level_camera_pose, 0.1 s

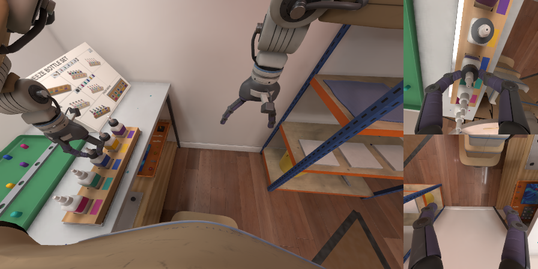R 141 309 288, 0 100 0, -99 0 11, 126, tips 0 -74 146, 0 74 147. L -378 408 235, 0 100 0, 98 0 20, 26, tips 0 20 145, 0 -23 146. Base. Camera 1376, 0 79 61, 100 0 0
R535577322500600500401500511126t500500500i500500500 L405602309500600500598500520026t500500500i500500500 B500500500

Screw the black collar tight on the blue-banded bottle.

L405602309500600500597500523011t500473487i500539479
